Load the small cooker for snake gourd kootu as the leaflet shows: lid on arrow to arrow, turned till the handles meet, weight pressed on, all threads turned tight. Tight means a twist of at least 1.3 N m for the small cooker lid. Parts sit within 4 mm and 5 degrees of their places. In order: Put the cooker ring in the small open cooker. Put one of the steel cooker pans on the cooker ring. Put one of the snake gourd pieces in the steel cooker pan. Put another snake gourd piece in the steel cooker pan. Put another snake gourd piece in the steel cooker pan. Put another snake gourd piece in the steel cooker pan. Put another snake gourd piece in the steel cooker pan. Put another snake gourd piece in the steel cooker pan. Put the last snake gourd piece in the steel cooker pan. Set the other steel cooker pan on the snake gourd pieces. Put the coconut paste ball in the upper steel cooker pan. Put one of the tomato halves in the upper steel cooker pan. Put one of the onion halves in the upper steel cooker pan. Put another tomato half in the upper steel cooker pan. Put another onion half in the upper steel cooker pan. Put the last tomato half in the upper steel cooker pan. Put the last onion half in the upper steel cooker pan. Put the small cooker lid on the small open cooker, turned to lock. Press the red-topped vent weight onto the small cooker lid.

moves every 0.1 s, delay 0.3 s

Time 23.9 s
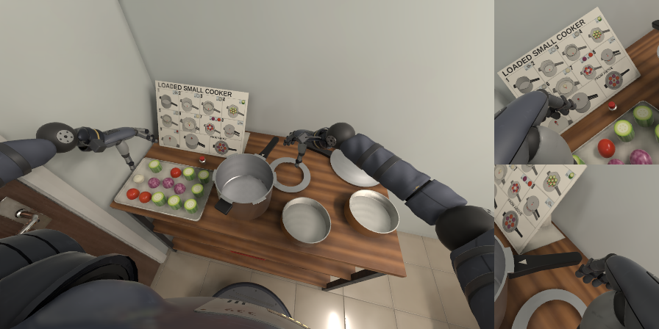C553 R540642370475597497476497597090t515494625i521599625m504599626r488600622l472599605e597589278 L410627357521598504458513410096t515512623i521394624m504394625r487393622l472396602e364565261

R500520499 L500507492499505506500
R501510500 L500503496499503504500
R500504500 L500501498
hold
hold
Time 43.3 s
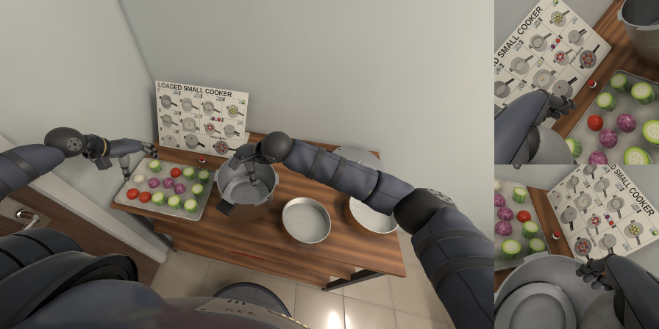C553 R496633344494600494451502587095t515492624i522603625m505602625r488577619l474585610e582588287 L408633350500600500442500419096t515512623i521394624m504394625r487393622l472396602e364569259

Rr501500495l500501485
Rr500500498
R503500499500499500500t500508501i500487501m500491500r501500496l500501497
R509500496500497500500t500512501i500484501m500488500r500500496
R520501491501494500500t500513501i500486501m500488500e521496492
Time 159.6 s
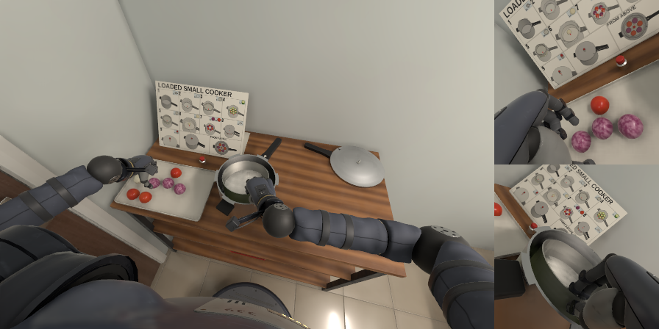C553 R502645327493596527476472593000t515544623i524554625m506554626r490543556l478542551e591601273 L412648348500600500499500400032t515486624i515421626m506456574r490459565l478461560e369583257

R500502502488500497500t505519492i497485493m498483489
R500502503486499496500t504513496i500489496m499487492r500501498l500501499
R500503502484499495500t502508498i502493498m499491495
R500503502483500495500t500508498i500495498m499493497r500500501l500499500e490487517
R500503502483500496500t500507497i499496498m500495497l501499501
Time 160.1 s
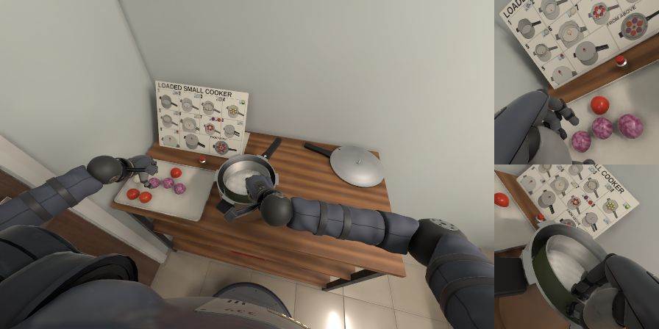C553 R502645327496599513475487596000t516542624i521554625m507553625r489544554l478543550e589599276 L412648348500600500499500400032t515486624i515421626m506456574r490459565l478461560e369583257

R500504502483499496500t500507498i500497499m500496498r500499502l501499502
R500504502484499496500t500506498i500498499m500497498r500499503l501499503
R499503502487499496500m499498499r500498503l501499503
R499502501490500497500r500499503l501499503
R500502501493500498500t499506498i500499499r500499502
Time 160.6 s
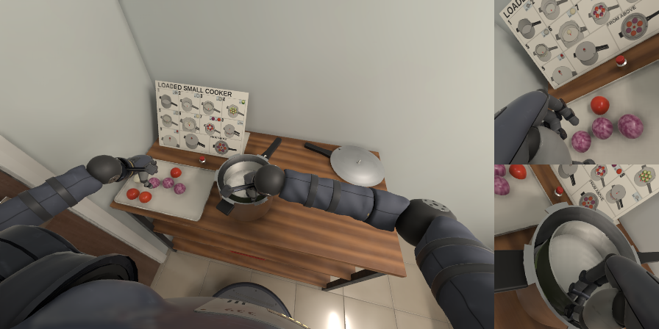C553 R502647327504598481474519595000t516539625i524554625m507552625r490543556l478542551e584593284 L412648348500600500499500400032t515486624i515421626m506456574r490459565l478461560e369583257

R500502500496500499500i500499500m500498499r500499502l500499502
R500500500498500499500
R501500500r500500502
Rr500500501l501500501
Rr500500501
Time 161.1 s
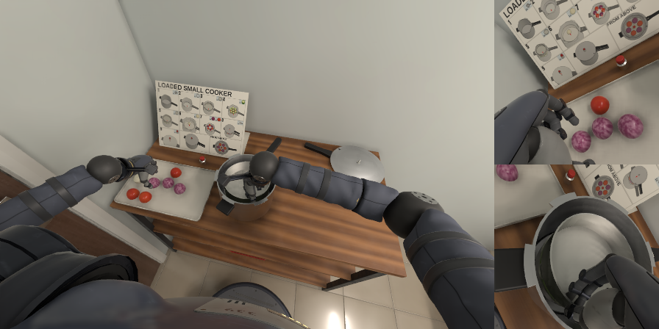C553 R502649327508594467475534591000t515539625i524554625m506553625r490541560l478540554e578591287 L412648348500600500499500400032t515486624i515421626m506456574r490459565l478461560e369583257

hold
R500500500499500500500t500505498
R499501499498500500500l500500501
R497502499496500499500
R497504499492499498500
R497506500490499497500
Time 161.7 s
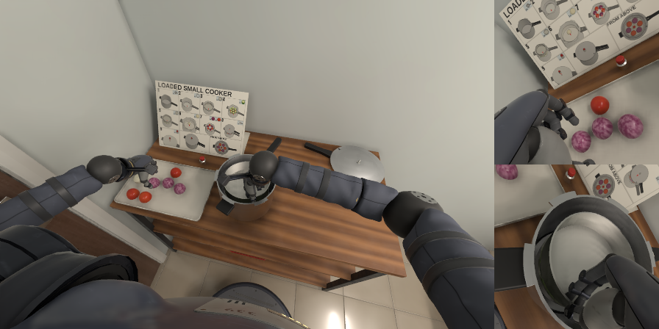C553 R502649327509594467475535590000t515539625i524554625m506553625r490541562l479540556e578591287 L412648348500600500499500400032t515486624i515421626m506456574r490459565l478461560e369583257

R499506500491499497500
R499505500493499498500
R501503500495500498500
R501502499t499508498m500498499
R501501499499500500500
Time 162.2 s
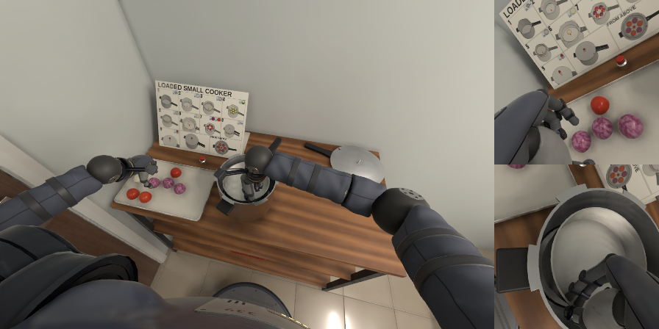C553 R501651326513588455475547585002t515537625i524555626m506553625r490541562l479540556e573591289 L412648348500600500499500400032t515486624i515421626m506456574r490459565l478461560e369583257

hold
hold
R500501500t500507498m500499500
Rt500503500i500499500
Rt500499500i500501500m500501500
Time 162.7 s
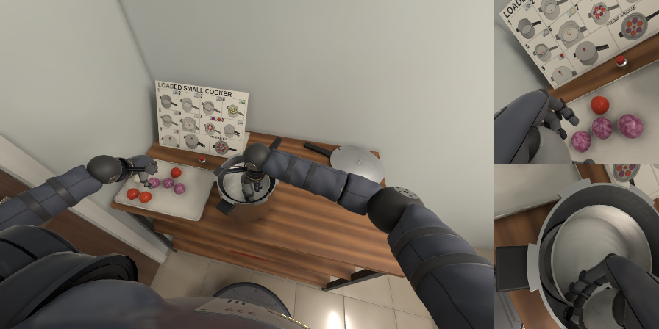C553 R501652326514586451476551582003t515536625i524554625m506553625r490541562l479540556e571591290 L412648348500600500499500400032t515486624i515421626m506456574r490459565l478461560e369583257

R500501501t500498500i500502500m500502500
Rt500497499i500504500m500504500
R500500500t500496499i500505500m500505500
Rt500497499m500505500r500500502l500500501
Rt500499499l500500502
Rr500500502l500499502
Rr500500502l500500501
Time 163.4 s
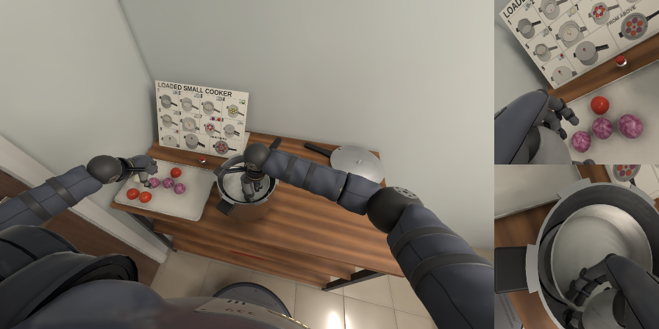C553 R501652326514586450476551582011t515533625i524559625m506558625r490541562l479540556e570591290 L412648348500600500499500400032t515486624i515421626m506456574r490459565l478461560e369583257

R500499500t499500500l501500501
R500495501l501500501
R500490501r500499501
R500485501502500500500t500501500
R500480503503501501500e506489504
R500475506506501502500
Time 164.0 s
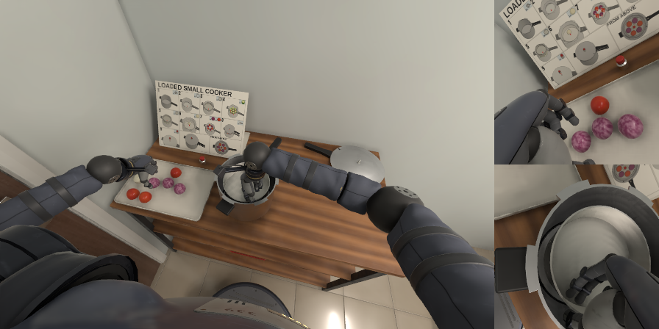C553 R501650326514586450476551582013t514532624i524560625m506560625r490541565l479539559e571590290 L412648348500600500499500400032t515486624i515421626m506456574r490459565l478461560e369583257

R500471509509501502500
R500472509509502502500
R500476508508502503500
R501484506506501502500
R500490503503500501500
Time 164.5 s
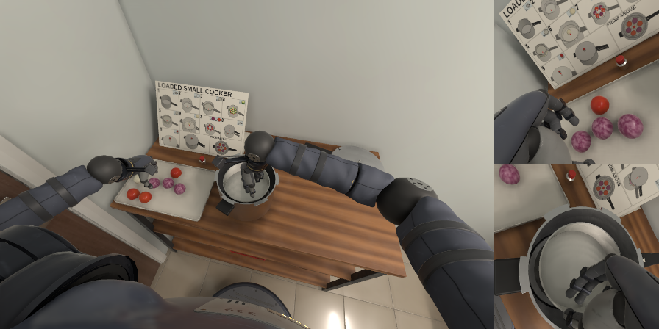C553 R500638330511591460476542588012t515533624i524560625m506560625r490540566l479539559e574586292 L412648348500600500499500400032t515486624i515421626m506456574r490459565l478461560e369583257

R500495502502500500500
hold
hold
hold
hold
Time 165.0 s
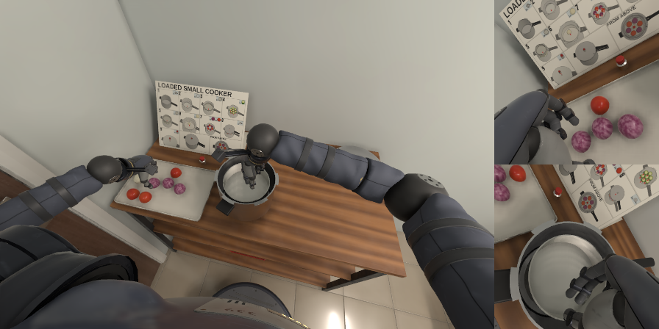C553 R501632332508594467476534591012t515533624i524560626m506560625r490540566l479539559e576583292 L412648348500600500499500400032t515486624i515421626m506456574r490459565l478461560e369583257

R506501498500502500500t500496500i500504500m500504500 L497501502500499501500t500502500i500498500
R514502495501503501500t500488500i500512500m500512500 L493503504500497502500
R527504492502505501500t500485500i500514500m500514500 L487505508500494505500
R539505488503508501500m500511500e537503482 L481508511500491507500
R547506486504510500500e543503476 L476510515499489509500
R551507484504510500500e545502471 L472511517498488510500
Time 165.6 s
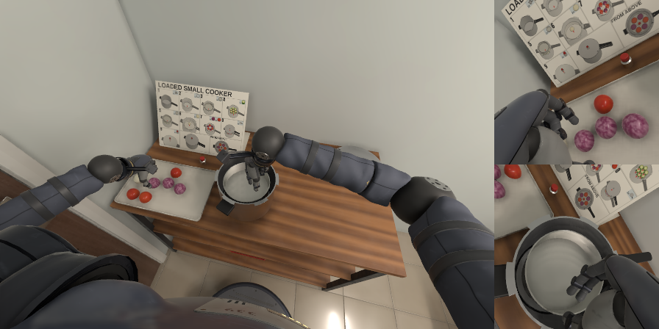C553 R507633330506595468480532593031t515524624i524570626m507570625r490540566l479539559e583584289 L409650350496600500504500400035t515488624i515419626m506456574r490459565l478461560e370584258

R552508484504510500500 L471511519498487510500
R552508484504511500500 L471512519498487510500
R552507484504511500500 L472512518498488510500
R552507484504510500500 L474510516498489509500
R552507484505510499500e534492458 L479509513498490507500
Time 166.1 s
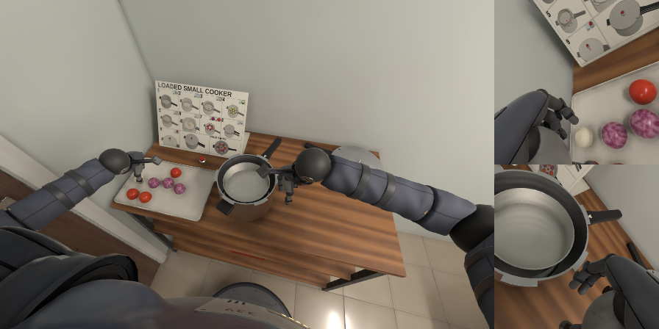C553 R530636323501597475496525597042t514518624i524575626m507575625r490540566l479539559e601585277 L395655358482598495524499403035t515488624i515419626m506456574r490459565l478461560e373590265

R552508484505511499500e531489457 L483507510498492506500
R552508484504511499500 L488504507499495504500
R552507484504511499500 L493502504499497502500
R551507484504510499500 L497501502
R551508484504510499500
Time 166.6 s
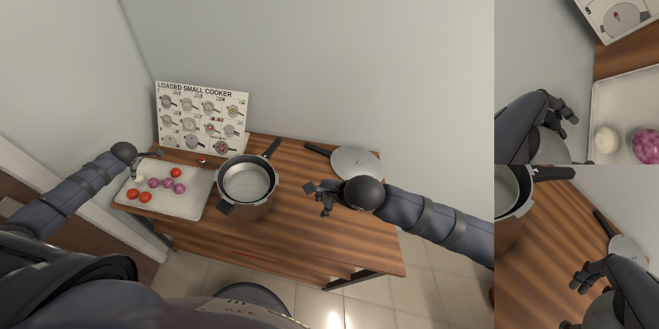C553 R558641315497599484517516597042t514518624i524575626m507576625r490540566l479539559e621583254 L383660365470594486541500409035t515488624i515419626m506456574r490459565l478461560e381598273

R551507484504511498500
R551507484505511498500
R550507485504510498500
R548507486504510498500
R540506488503509498500
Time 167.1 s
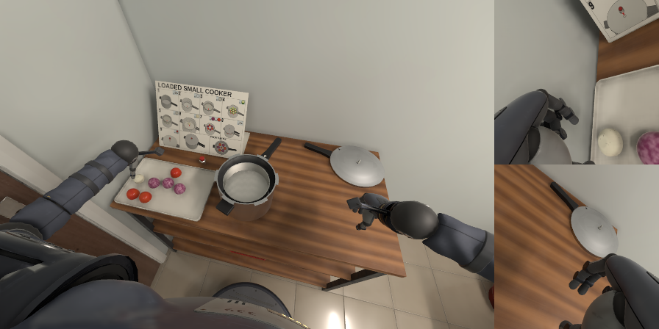C553 R589645306497600493538507592042t514518624i524575626m507576625r490540566l479539559e632573226 L382660366469594485543500410035t515488624i515419626m506456574r490459565l478461560e382599275

R532505490502507498500
R521503493502504499500
R513502496501503499500
hold
R502500500
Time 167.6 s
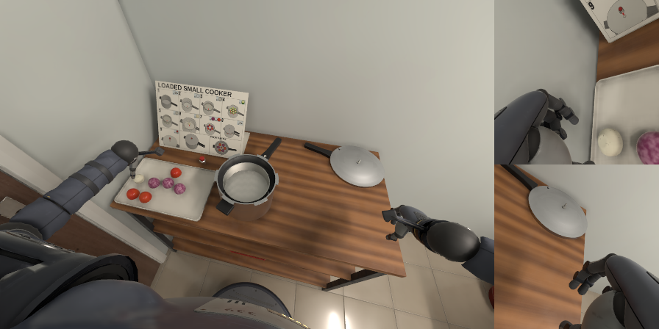C553 R608648300499600499550501586042t514518624i524575626m507576625r490540566l479539559e633566214 L382660366469594485543500410035t515488624i515419626m506456574r490459565l478461560e382599275

R500500500
hold
L500501499
L500505499
L500510500
L500519500500500501500
L500525499
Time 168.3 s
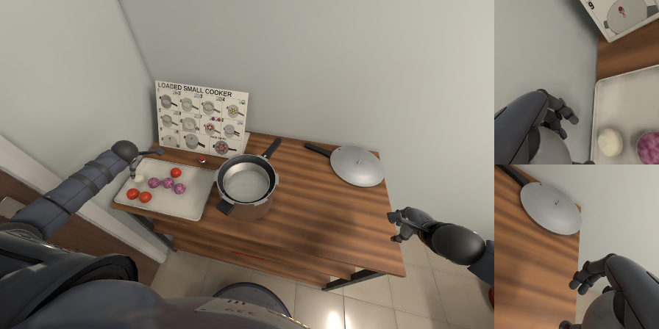C553 R610648299500600499552501586042t514518624i524575626m507576625r490540566l479539559e633566214 L382660366469594485543500410035t515488624i515419626m506456574r490459565l478461560e382599275

L500525499
L500521500
L500515500
L500510500
L500505500
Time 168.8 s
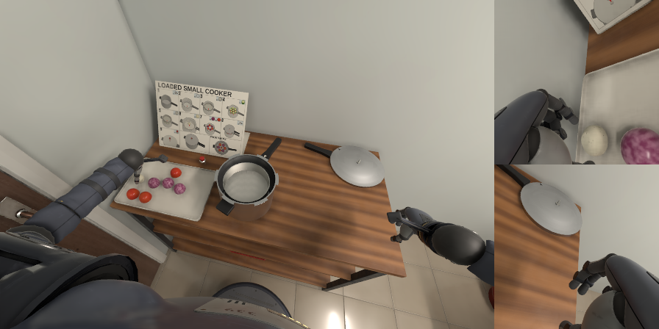C553 R610648299500600499552501586042t514518624i524575626m507576625r490540566l479539559e633566214 L382671366468594485543500410035t515488624i515419626m506456574r490459565l478461560e387604275

hold
hold
Lt500495500i500504500
Li500505500
Lt500495500
Lt500496500i500506500
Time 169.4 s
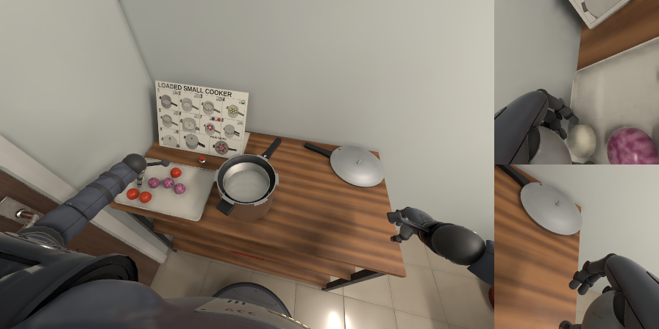C553 R610648300500600499552501586042t514518624i524575626m507576625r490540566l479539559e633566214 L382675366468594485543500410035t515488624i515419626m506456574r490459565l478461560e388605276

Lt500496500i500506500
Lt500496500i500506500
Lt500496500i500507500
Lt500498499i500504499
Lt501493499i501508498m500500498r500500499l501500498
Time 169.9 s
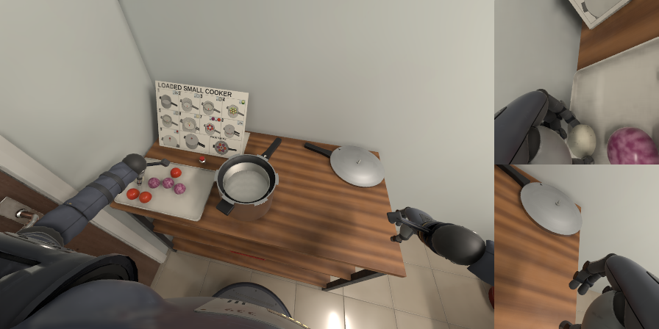C553 R610648300500600499552501586042t514518624i524575626m507576625r490540566l479539559e633566214 L382675366468594485543500410024t515481625i515428626m506456574r490459565l478461560e388605276

Lt501488498i501511497m500500497r500500497
Lm500500497l501499497
Lt501487498i501511498m500500497r500500497
Lm500500497r500500497l501500497
Lm500500497l500500498
Li502512497m500500497r500500497l500500498
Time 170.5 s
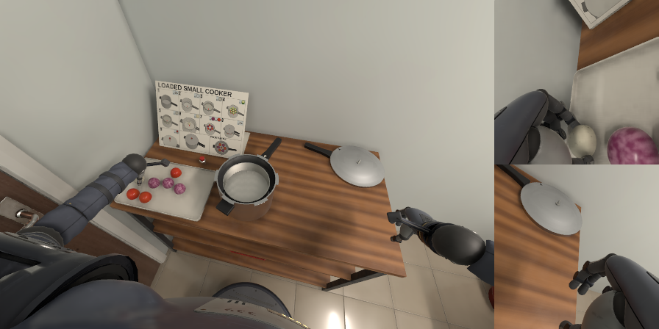C553 R610648300500600499552501586042t514518624i524575626m507576625r490540566l479539559e633566214 L382675366468594485543500410022t515480624i515430625m506456571r490459563l479461558e388605276

Lm500500497l500500498
Lm500500497r500499497l500499498
L500499500
L500494500m500499497r500499498l500499498
L501486500500501500500
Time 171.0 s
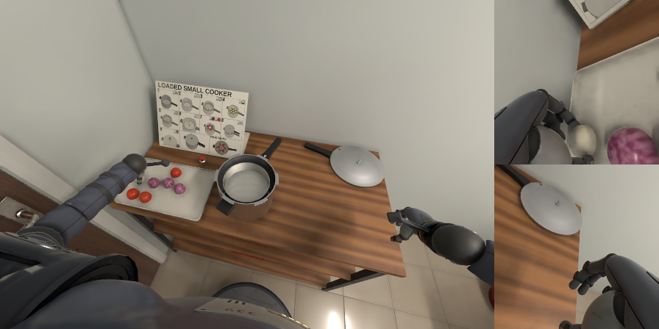C553 R610648300500600499552501586042t514518624i524575626m507576625r490540566l479539559e633566214 L382675366468594485543500410022t515480624i515430625m507456566r490459559l479460554e388605276

L507476498500503500500
L517468496500506500500r500499499l500499499e485485496
L532470493500511500500
L544478491500515500500
L550482490500517500500
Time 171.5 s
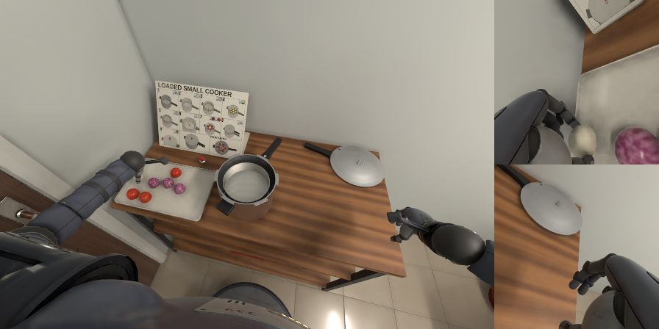C553 R610648299500600499552501586042t514518624i524575626m507576625r490540566l479539559e634566214 L384668365468594487540500408021t515479624i515431625m507455563r490458557l478459552e384601274

L551482491500518500500
L551483490499518500500
L551483490499517500500
L551482490500517499500
L550482490500518499500e504500509
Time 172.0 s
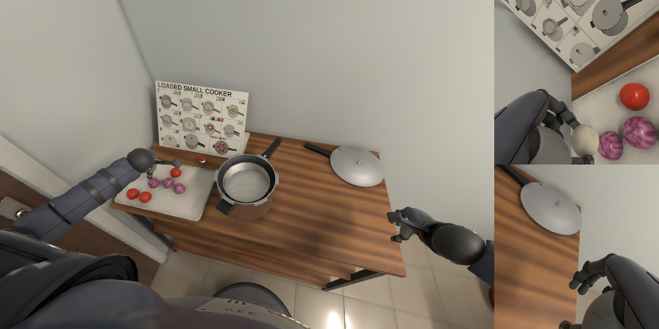C553 R610648300500600499552501586042t514518624i524575626m507576625r490540566l479539559e633566214 L406657361465594496514501401021t515479624i516431625m507455563r490458556l478458551e381599272

L550483490499518500500
L550482490499518500500
L551482490500518499500
L550482491500517499500
L550483491500517500500
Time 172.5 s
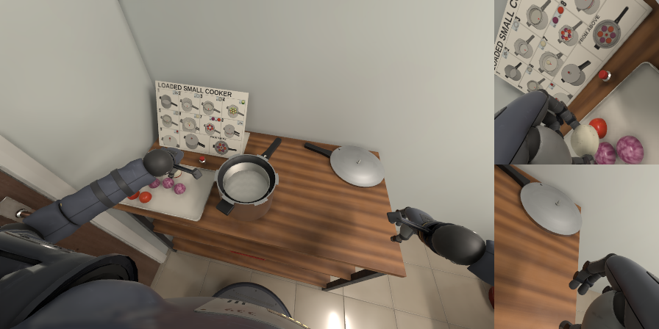C553 R610648300500600499552501586042t514518624i524575626m507576625r490540566l479539559e633566214 L433647356465594507481500402021t515479624i516431625m507455563r490458556l478458551e384600276

L550483490500518500500
L550482490499518499500
L550482490499518499500
L550482491500518500500
L550483491500518500500
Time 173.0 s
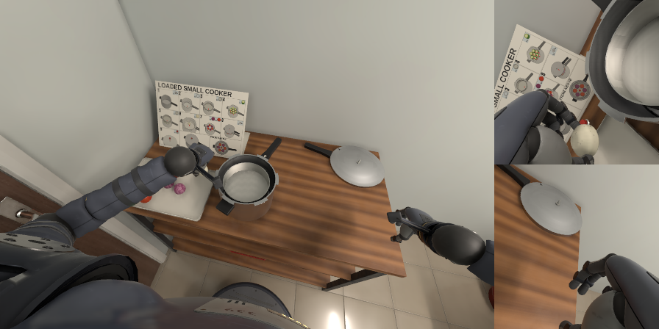C553 R610648300500600499552501586042t514518624i524575626m507576625r490540566l479539559e633566214 L463637350470594518447500415021t515479624i516431625m507455563r490458556l478458551e396607286

L549485490500517500500
L545490491500516499500
L532504494500512499500
L518517497500507500500
L507519498
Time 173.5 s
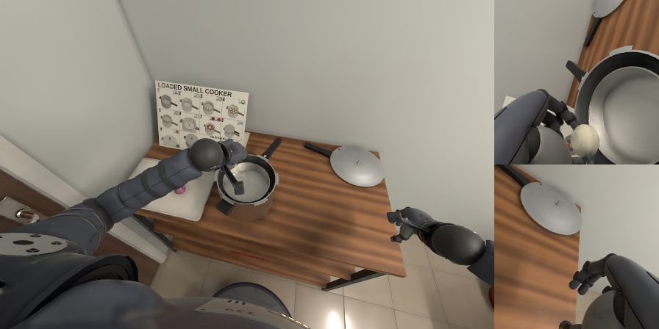C553 R610648299500600499552501586042t514518624i524575626m507576625r490540566l479539559e633566214 L488629346477594526425500434021t515479624i516431625m507455563r490458556l478458551e409610295

L501513499t501487498i501511498r500499500
hold
L500502500
hold
L500500500
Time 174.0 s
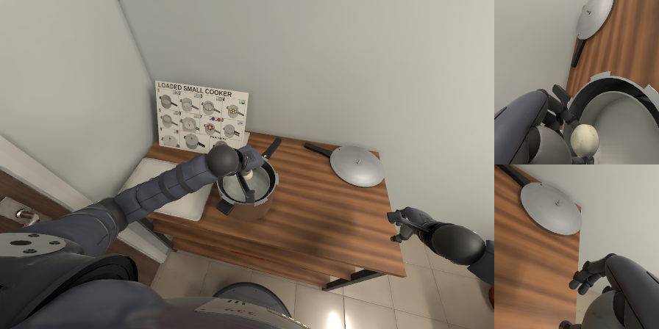C553 R610648300500600499552501586042t514518624i524575626m507576625r490540566l479539559e633566214 L498634344480594529417499444021t515479624i515431625m507455563r490457556l478458551e414613296

L499500501
L499504502
L499510502499500499500
L499520502
L499529503
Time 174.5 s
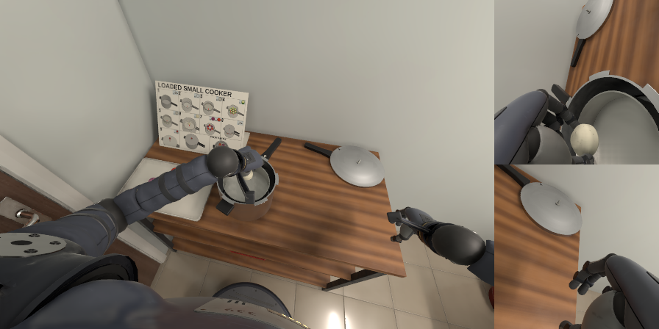C553 R610648300500600499552501586042t514518624i524575626m507576625r490540566l479539559e633566214 L497635344480594529417500444021t515478625i515430626m507455563r490457556l478458551e414613295

L499533502e496504491
L500531500
L500525499
L500518500
L500512500
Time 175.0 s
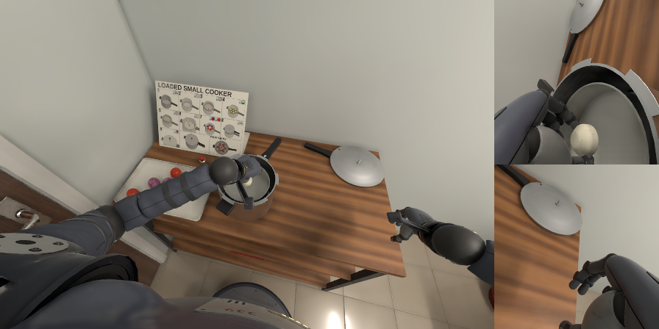C553 R610648300500600499552501586042t514518624i524575626m507576625r490540566l479539559e633566214 L497648346481594528417500444021t515478625i515430626m507455563r490457556l478458551e412614292

L500508500t500491498i501509498
L500505499t500497500i500503500
Lt500501500i500499500
Lt500502500i500498500
Lt501503500i501497500
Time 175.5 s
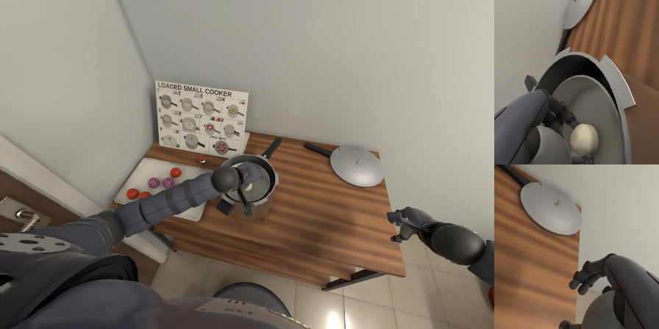C553 R610648300500600499552501586042t514518624i524575626m507576625r490540566l479539559e633566214 L497656346481594528417500444021t515479625i515430626m507455563r490457556l478458551e412616289

Lt501504500i501496500
Lt500505500i500494500m500501505r500502503l501502502
Lt500503500m500501506r500501503l501503503
Lm500500506r500502507l500501504
Lm500500506r500500504l500501503
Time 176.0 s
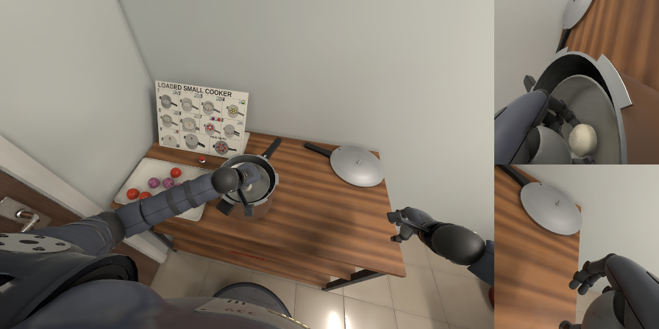C553 R610648299500600499552501586042t514518624i524575626m507576625r490540566l479539559e633566214 L497657345481594528417500444028t515483625i516425626m507455563r490457556l478458551e412616289

Lm500500505r500501503
Lm500501504r500500502l501500502
Ll501500502
Lr500500502
Lr500500502l500500502
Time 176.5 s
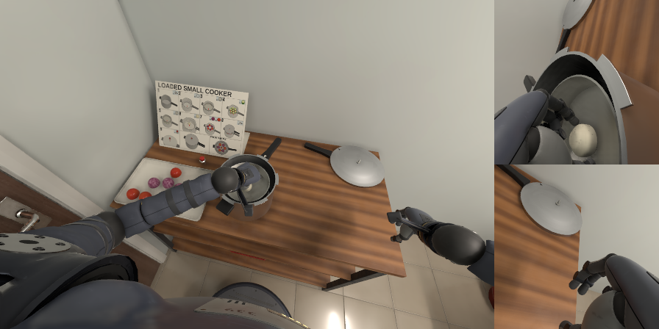C553 R610648300500600499552501586042t514518624i524575626m507576625r490540566l479539559e633566214 L497657345481594528417500444031t515485625i515421626m507456573r490459563l478461556e412616289

L500499500
L500493500r500501501l500500502
L500485501
L499473501
L498461501t500504500i500496500
L489456504499502499500i500495500
L478459508499505499500t500504500
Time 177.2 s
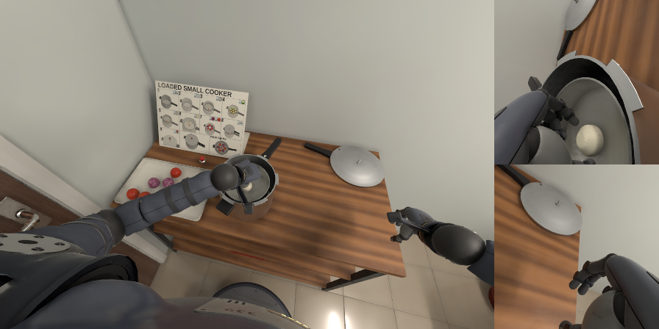C553 R610648300500600499552501586042t514518624i524575626m507576625r490540566l479539559e633566214 L497652346481594528417500444031t515485625i515421626m507457574r490460566l479461560e412616290

L463476513498509499500
L453493516497512499500
L447504518497513499500
L447507519497512498500
L448507519496512498500
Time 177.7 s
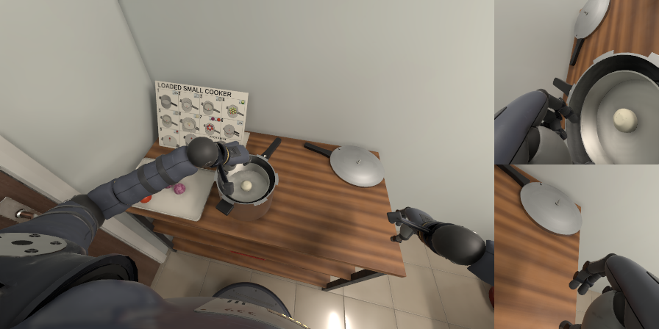C553 R610648300500600499552501586042t514518624i524575626m507576625r490540566l479539559e633566214 L483634351486595528411500455038t515489625i515417626m507457574r490460566l479461560e397603294

L449508518496513499500
L449508519497513499500
L448508519497513499500
L448508518497513499500
L449508518497513499500
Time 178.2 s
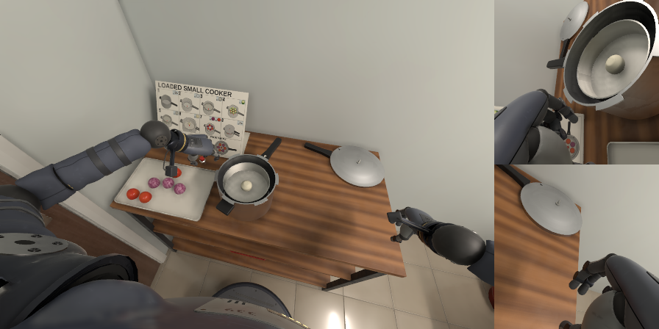C553 R610648300500600499552501586042t514518624i524575626m507576625r490540566l479539559e633566214 L458638360493597525403500475038t515489625i515417626m507457574r490460566l479461560e382587290

L450509518496513500500
L452513518497513500500
L460523515498511500500
L469533511498508501500
L482536506499505501500
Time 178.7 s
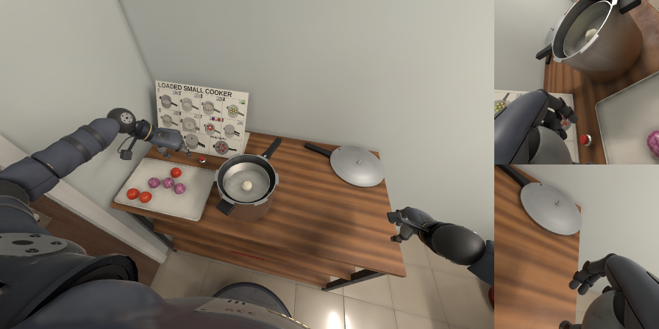C553 R610648300500600499552501586042t514518624i524575626m507576625r490540566l479539559e634566214 L430643370500598519400501498038t515489625i515417626m507457574r490460566l479461560e379583290

L492533503
L498523500
L500513500
L500506499
L500502500
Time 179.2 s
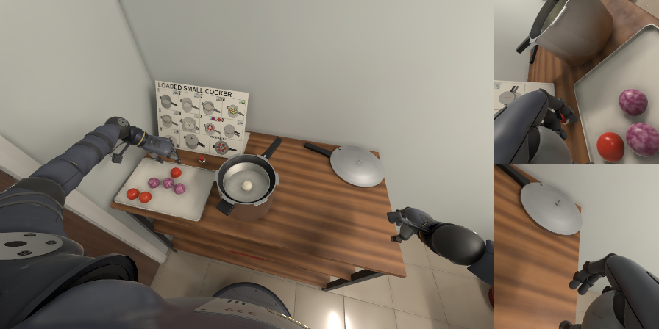C553 R610648299500600499552501586042t514518624i524575626m507576625r490540566l479539559e633566214 L419659374502598517400501508038t515489625i515417626m507457574r490460566l479461560e388590296

hold
hold
L500505500
L500510500
L500519500
L499525500499500501500
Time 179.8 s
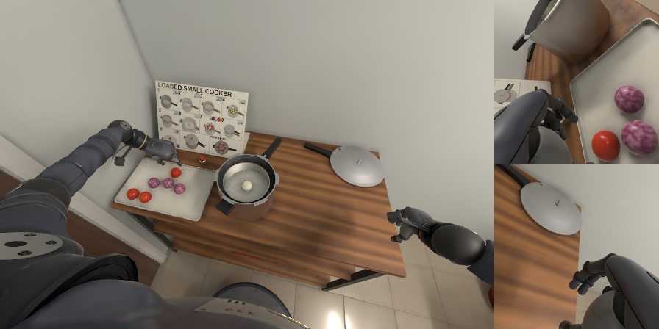C553 R610648299500600499552501586042t514518624i524575626m507576625r490540566l479539559e633566214 L419661374502598517400500508038t515489625i515417626m507457574r490460566l479461560e390592297

L500525499
L500521500
L500515500
L500509500
L500504500
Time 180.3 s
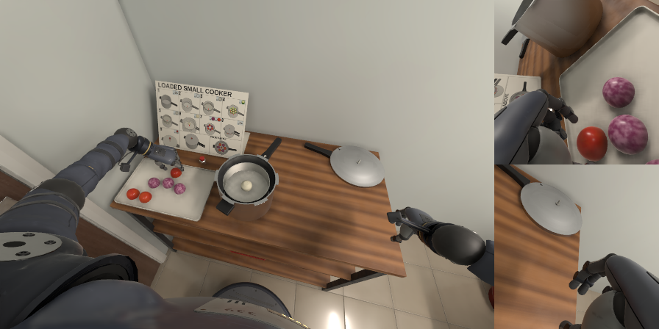C553 R610648299500600499552501586042t514518624i524575626m507576625r490540566l479539559e633566214 L419672374501599516400500508038t515489625i515417626m507457574r490460566l479461560e395596299

hold
hold
Lt500495500i500504500
hold
Lt500495500i500504500
Lt500496500i500505500
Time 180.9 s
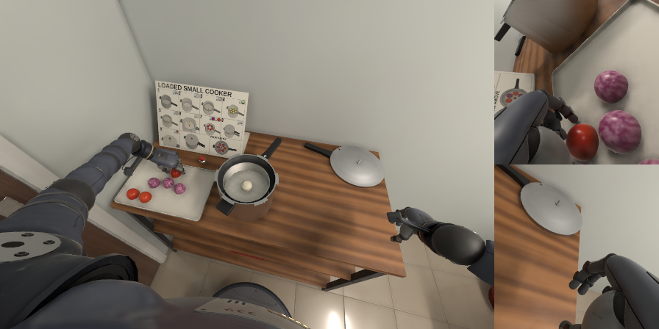C553 R610648300500600499552501586042t514518624i524575626m507576625r490540566l479539559e633566214 L419676374501599517400500508038t515489625i515416626m507457574r490460566l479461560e398598300

Lt500496500i500505500
Li500505500
Lt500496500i500506500
Lt500496500i500506500
Lt500500499i500502500
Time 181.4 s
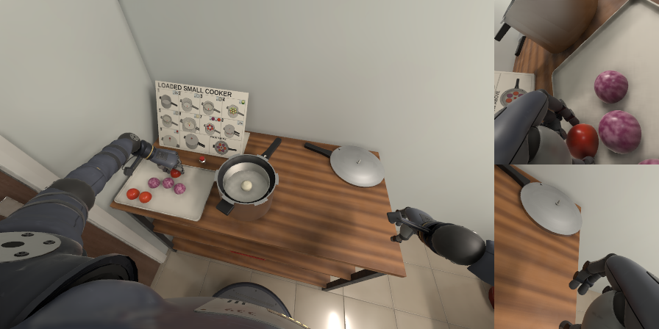C553 R610648300500600499552501586042t514518624i524575626m507576625r490540566l479539559e633566214 L419676374501599517400500508027t515482625i515423626m507457574r490460566l479461560e398598300

Lt500496499i501506499l500500499
Lt500491498i501510498m500500497r500500498l500500498
Lt501487498i502512497r500500497l501500497
Lm500500497
Li501511498m500500497r500500497l501499497
Lt501488498m500500497r500500497
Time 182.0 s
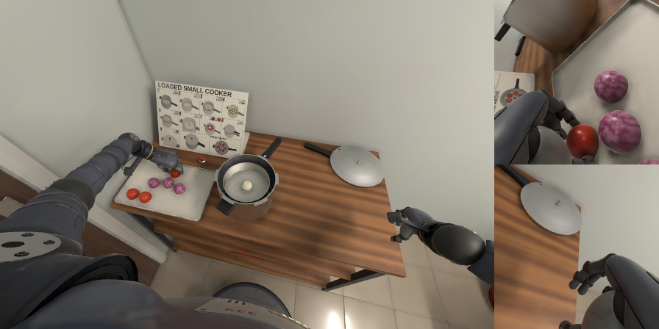C553 R610648300500600499552501586042t514518624i524575626m507576625r490540566l479539559e633566214 L419676374501599517400500508024t515481624i515427626m507457573r491460565l479461559e398598300

Lm500500497l500500498
Lm500500497r500500497l500500498
hold
Lm500500497r499499497l500499498
L500497500
